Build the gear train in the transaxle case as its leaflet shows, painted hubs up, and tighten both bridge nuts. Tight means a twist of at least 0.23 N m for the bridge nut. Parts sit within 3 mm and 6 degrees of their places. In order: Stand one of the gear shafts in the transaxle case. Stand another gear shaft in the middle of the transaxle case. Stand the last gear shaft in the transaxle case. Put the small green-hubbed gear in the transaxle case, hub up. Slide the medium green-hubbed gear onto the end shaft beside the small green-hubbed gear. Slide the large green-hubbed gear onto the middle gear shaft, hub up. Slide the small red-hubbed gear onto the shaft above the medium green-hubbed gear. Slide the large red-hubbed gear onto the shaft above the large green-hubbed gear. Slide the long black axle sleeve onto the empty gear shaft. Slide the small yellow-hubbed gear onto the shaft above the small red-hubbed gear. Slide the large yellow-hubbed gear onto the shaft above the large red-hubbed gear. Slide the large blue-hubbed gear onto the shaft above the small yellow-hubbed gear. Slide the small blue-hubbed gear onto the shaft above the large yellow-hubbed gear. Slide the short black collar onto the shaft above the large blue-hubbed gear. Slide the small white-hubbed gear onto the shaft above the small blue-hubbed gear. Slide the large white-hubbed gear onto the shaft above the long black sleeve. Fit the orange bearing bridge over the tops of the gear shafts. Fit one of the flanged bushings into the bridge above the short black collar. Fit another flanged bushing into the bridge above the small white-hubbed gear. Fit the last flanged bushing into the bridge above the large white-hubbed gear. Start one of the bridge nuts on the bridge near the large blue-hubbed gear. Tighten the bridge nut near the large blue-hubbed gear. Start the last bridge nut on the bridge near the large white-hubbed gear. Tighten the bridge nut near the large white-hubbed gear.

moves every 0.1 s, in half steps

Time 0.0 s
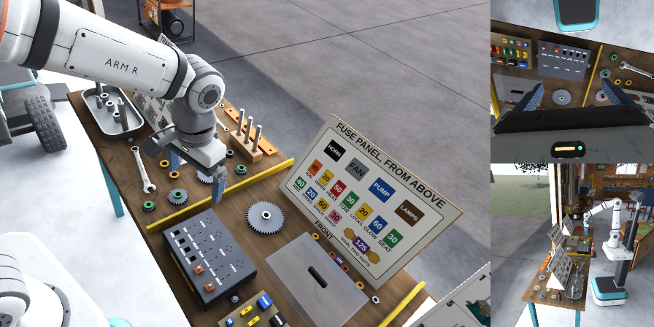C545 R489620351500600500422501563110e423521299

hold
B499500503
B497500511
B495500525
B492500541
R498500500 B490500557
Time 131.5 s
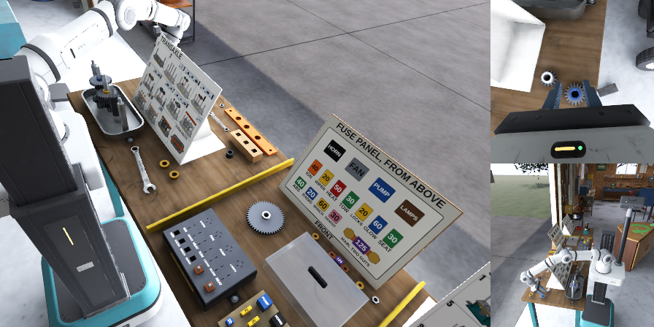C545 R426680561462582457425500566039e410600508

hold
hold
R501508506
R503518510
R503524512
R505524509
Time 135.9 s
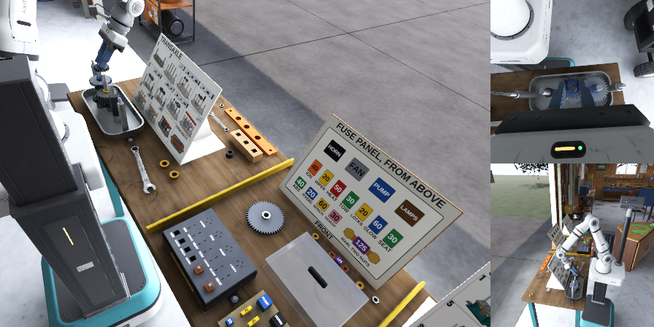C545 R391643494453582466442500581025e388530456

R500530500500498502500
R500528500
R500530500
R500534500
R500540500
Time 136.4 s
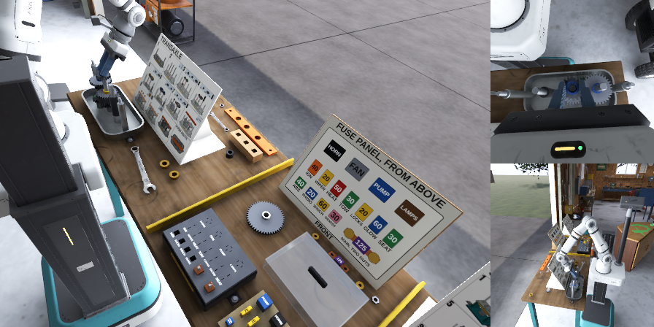C545 R391651494453582466441500581025e391533461

R500542500
R500544500
R500542500
R500536500
R500526500
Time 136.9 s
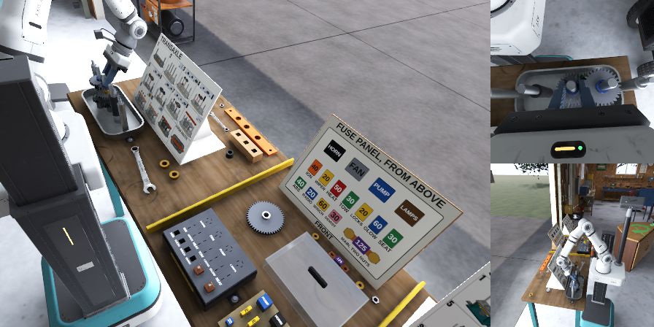C545 R391662495453581466441500581025e394537468

R500514500
hold
hold
R500500500500500500510
hold
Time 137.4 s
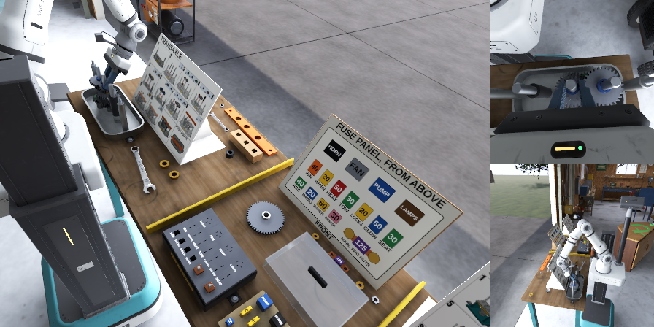C545 R391663495453581466441500581025e395538469

hold
hold
hold
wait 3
R500476500
R502448500
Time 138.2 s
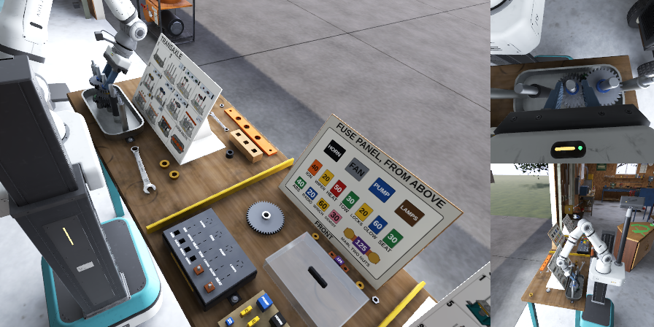C545 R391660495453581466441500581035e394538469

R511414495500504498500
R525398489500508500506
R561410475500518500500
R596436461500532500500
R621454454500544500500
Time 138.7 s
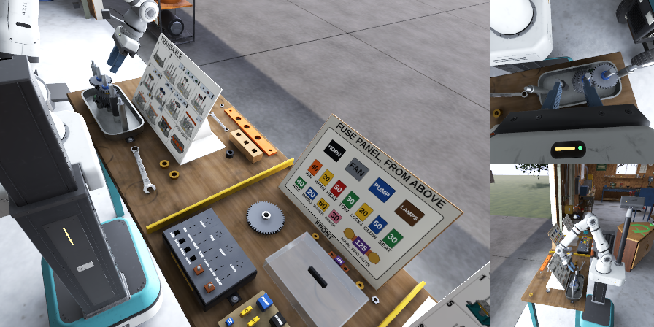C545 R406640489449582475456500590041e392529452

R627458451500552502500
R629460451498558500500
R629460451498564500500
R631460452498568500500
R633460452500572500500
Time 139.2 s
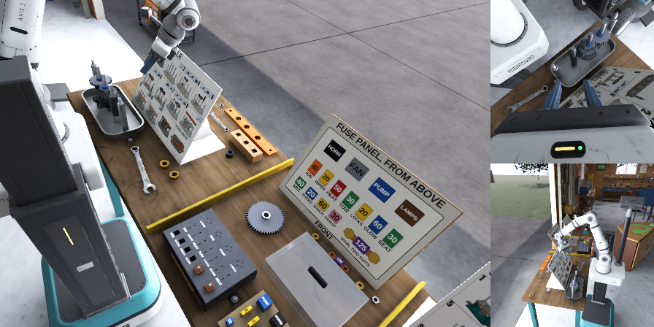C545 R438630476442581505508500600041e403529439

R636460454500572498500
R635462452498574500500
R635462452498572500500
R637464452500572500500
R641470451500568498500
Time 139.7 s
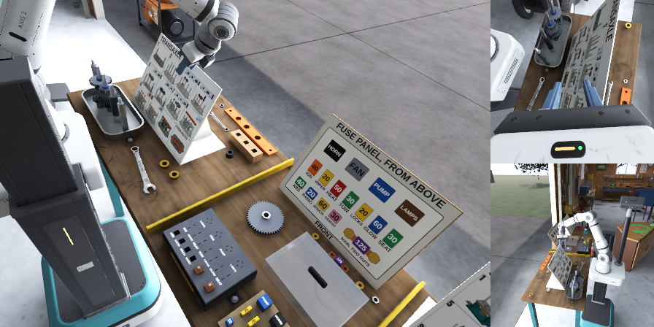C545 R471620464456582538565500576041e414532428

R643480449500566498500
R645494447500562500500
R641510447500554500500
R621546454500542500500
R596586463500530498500
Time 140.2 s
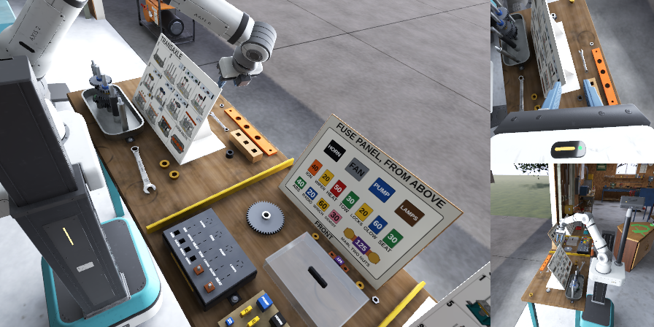C545 R504623451476582553592501540041e429541420

R558622479500518498500
R527642491
R506652499
R500652500
R500648500
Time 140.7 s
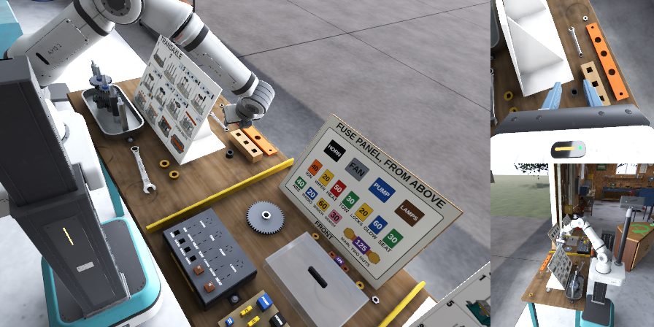C545 R510659449480582554593500536041e445556418

R500638500
R498612500
R498578500
R498538500
R500512500
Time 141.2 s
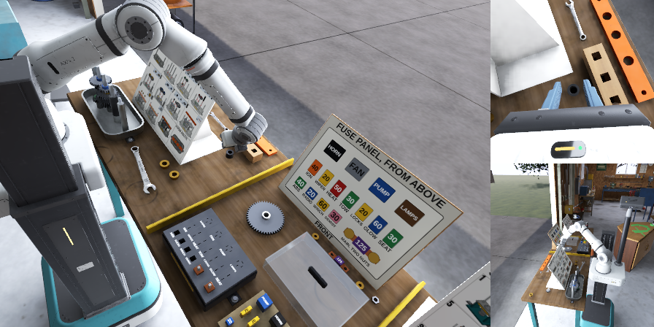C545 R510680449480582554594500535041e454568418

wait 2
R500500500
R500504500
R500520498
R502538498
R502548498
